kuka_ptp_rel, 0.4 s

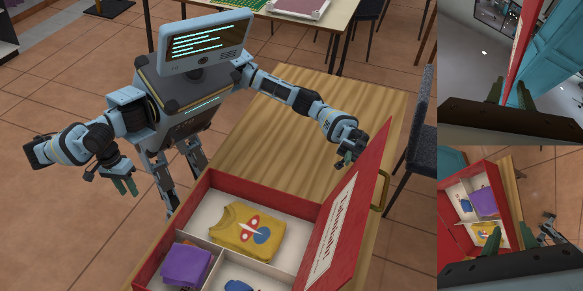R joints 134 96 -70 124 -73 100 97, 356 -440 1078, 29 14 -95, -86 -39 -32, 40. L joints 105 27 -62 52 -3 41 95, 766 131 1149, 47 -82 33, 88 40 -25, 30. Torso joints 379. Base. Camera 1200 -773 2056, -57 47 -67, 64 77 0

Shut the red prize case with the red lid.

L: PTP_REL {A1 0.74, A2 -1.51, A3 -0.20, A4 -2.07, A5 -0.19, A6 0.43, A7 0.02}
